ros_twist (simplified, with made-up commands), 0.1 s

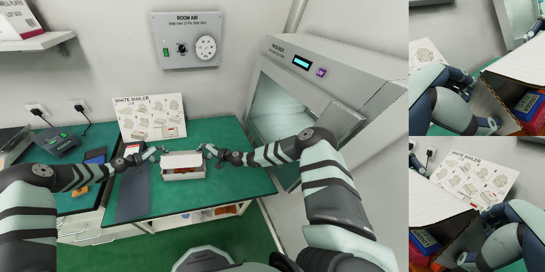R 560 -67 910, 17 64 -75, 88 25 41, 42, tips 12 14 104, 18 68 106, 4 68 105, -10 67 102. L 579 122 909, 2 -66 -75, -81 43 -41, 43, tips 12 -11 105, 18 -67 105, 3 -67 105, -10 -68 102. Base. Camera 136 -13 1492, 69 -12 -72, -17 -99 0

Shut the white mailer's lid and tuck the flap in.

right_twist: {linear: {x: 0.000, y: 0.000, z: 0.000}, angular: {x: 0.00, y: 0.00, z: 0.00}}
right_gripper: {position: 0.041}
right_thumb: {thumb_x: 0.000, thumb_y: 0.000, thumb_z: 0.000}
right_index: {index_x: 0.000, index_y: 0.000, index_z: 0.000}
right_middle: {middle_x: 0.000, middle_y: 0.000, middle_z: 0.000}
right_ring: {ring_x: 0.000, ring_y: 0.000, ring_z: 0.000}
left_twist: {linear: {x: 0.000, y: 0.000, z: 0.000}, angular: {x: 0.00, y: 0.00, z: 0.00}}
left_gripper: {position: 0.039}
left_thumb: {thumb_x: 0.000, thumb_y: 0.000, thumb_z: 0.000}
left_index: {index_x: 0.000, index_y: 0.000, index_z: 0.000}
left_middle: {middle_x: 0.000, middle_y: 0.000, middle_z: 0.000}
left_ring: {ring_x: 0.000, ring_y: 0.000, ring_z: 0.000}
cmd_vel: {linear: {x: 0.000, y: 0.000}, angular: {z: 0.00}}
